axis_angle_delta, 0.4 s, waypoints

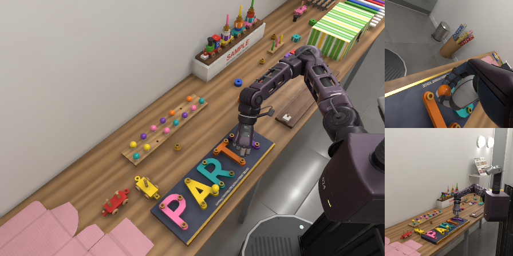R 321 -218 112, 1 -1 -100, 18 98 0, 18, tips 12 22 104, 20 52 105, 5 53 105, -9 35 47, -18 35 43. Base. Camera 486 366 994, 2 -61 -79, -100 -3 -1

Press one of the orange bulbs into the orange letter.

position: -0.2 0.2 -1.3; rotation: 0.11 0.59 0.80 1.0; gripper: 0.4; thumb: 0.1 1.5 -0.4; index: -0.1 -0.8 -0.3; middle: 0.0 -0.7 -0.2; ring: 0.0 0.0 0.0; little: 0.0 0.0 0.1
base: 0.0 0.0 0.0
